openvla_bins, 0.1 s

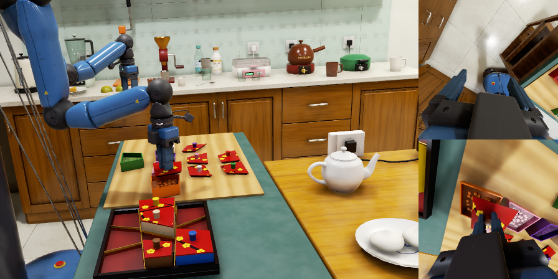R -130 76 1262, 5 95 31, -65 -21 73, 16. L -366 -221 1942, 5 95 30, 57 22 -79, 94. Base. Camera 531, -5 -95 -31

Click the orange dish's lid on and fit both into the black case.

127 130 121 128 128 128 0 128 128 128 128 128 128 255 128 128 128
